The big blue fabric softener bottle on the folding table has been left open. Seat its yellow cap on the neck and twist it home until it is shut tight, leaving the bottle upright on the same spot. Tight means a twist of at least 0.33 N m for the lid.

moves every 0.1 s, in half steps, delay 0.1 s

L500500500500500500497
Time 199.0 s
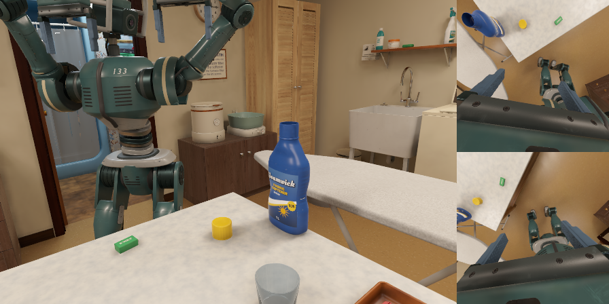C516 R401486441500600500401500514110e339446481 L472482442500600499401500515110e508455502

L502512495500494500500
L508532486500486500495
L514554475500476500500
L517572466500466500494
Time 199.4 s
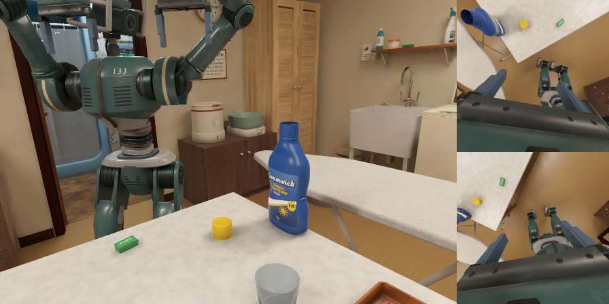C516 R401486441500600500401500514110e339446481 L474490438500600500400500502099e509457501

L519586461500460500500
L521592460500456500495
L523594459500456500500
L522592457500456500495
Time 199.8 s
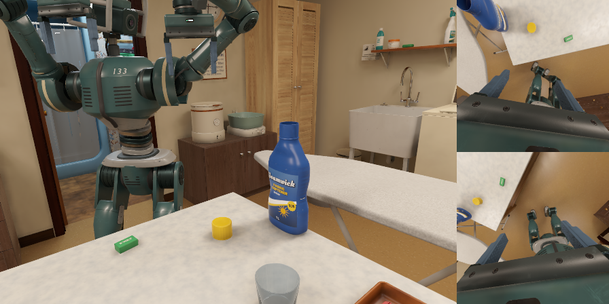C516 R401486441500600500401500514110e339446481 L478507431500600500403500474092e512461497

L522592457499456498500
L522594457499456498495
L522594457498456501500
L522592457498456501494
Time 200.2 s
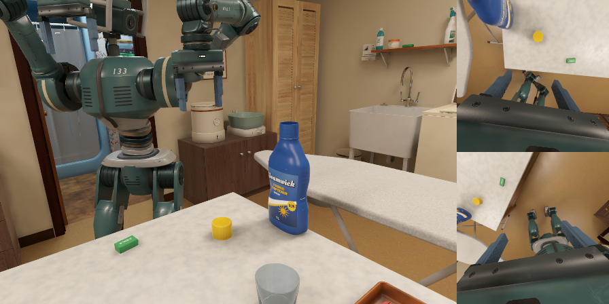C516 R401486441500600500401500514110e339446481 L483527422500600500417500445082e512463490

L522592457500456500500
L521592458499458498500
L521594458497458499500e485514448
L519594461498456501500
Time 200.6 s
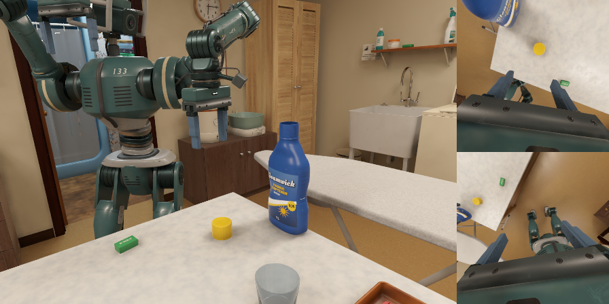C516 R401486441500600500401500515110e339446481 L487547413500600500438500421076e510466479

L517596466498456501500
L515598471497456499500
L509594479499466498500
L506588487500480500500
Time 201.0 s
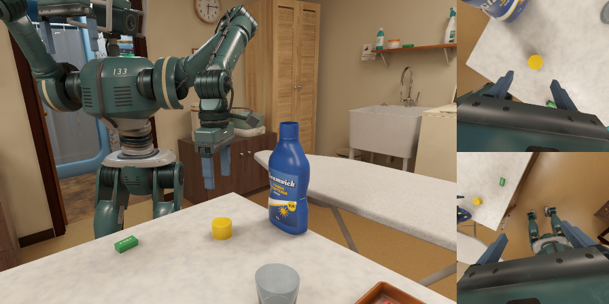C516 R401486441500600500401500514110e339447481 L490568407500600500465501406076e507473467

L503572492
L503552497498498501500
L499530498
hold
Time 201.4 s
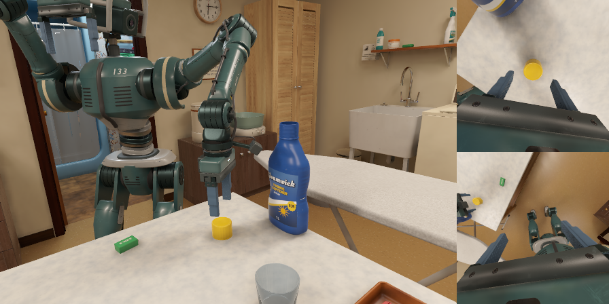C516 R401486441500600500401500514110e339447481 L491580405500600500469500405076e506478462

hold
hold
hold
L500518500
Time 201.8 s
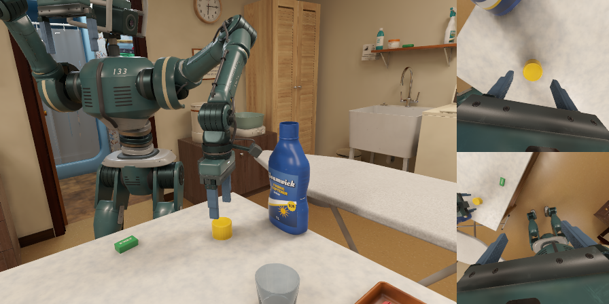C516 R401486441500600500401500514110e339447481 L491580405500600500469500405076e506478462

L500540500500500500495
L500556500e488522475
L500558500500500500496
L500548500
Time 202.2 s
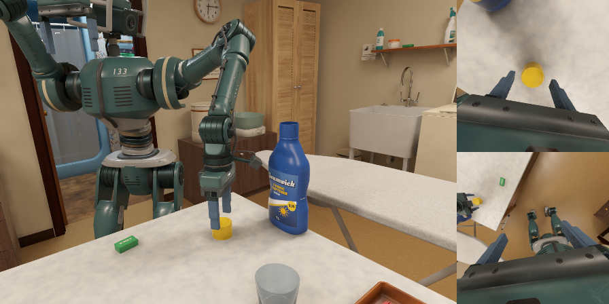C516 R401486441500600500401500514110e339447481 L491590405500600500469500405068e504483457

L500536500
L499518498
hold
hold
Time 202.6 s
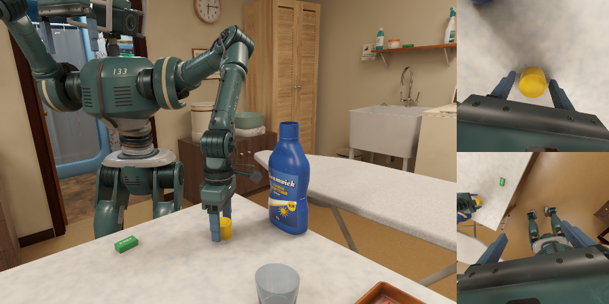C516 R401486441500600500401500514110e339447481 L491595405500600500469500405068e504486455

L501500502500500500464
hold
L500500500
hold
